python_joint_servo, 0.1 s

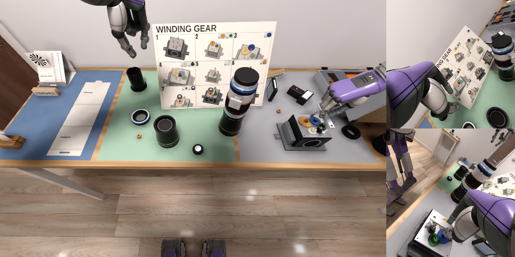R joints 98 72 -88 72 127 -81 -97, 439 -405 138, 0 0 -100, 0 100 0, 3, tips 16 34 124, 16 57 125, 7 45 63, -10 43 55. L joints 126 55 -88 118 82 -68 37, 483 123 323, 0 0 -100, -87 50 0, 11, tips 15 -28 124, 15 -65 126, 6 -44 74, -10 -40 66. Torso joints 470. Base. Head 0 57. Camera 137 0 525, 54 0 -84, 0 -100 0
right.servo_j([1.711, 1.259, -1.542, 1.259, 2.219, -1.407, -1.692])
right.gripper.move(0.003)
right.move_thumb(0.016, 0.034, 0.124)
right.move_index(0.016, 0.057, 0.125)
right.move_middle(0.007, 0.045, 0.063)
right.move_ring(-0.010, 0.043, 0.055)
left.servo_j([2.192, 0.955, -1.537, 2.051, 1.435, -1.179, 0.642])
left.gripper.move(0.011)
left.move_thumb(0.015, -0.028, 0.124)
left.move_index(0.015, -0.065, 0.126)
left.move_middle(0.006, -0.044, 0.074)
left.move_ring(-0.010, -0.040, 0.066)
torso.move(0.470)
base.move(0.000, 0.000, 0.000)
head.move(0.000, 0.996)

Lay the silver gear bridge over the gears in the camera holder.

right.servo_j([1.697, 1.262, -1.544, 1.261, 2.214, -1.383, -1.689])
right.gripper.move(0.000)
right.move_thumb(0.018, 0.048, 0.119)
right.move_index(0.018, 0.043, 0.120)
left.gripper.move(0.012)
left.move_index(0.015, -0.065, 0.125)
left.move_ring(-0.010, -0.040, 0.065)
head.move(0.002, 0.996)
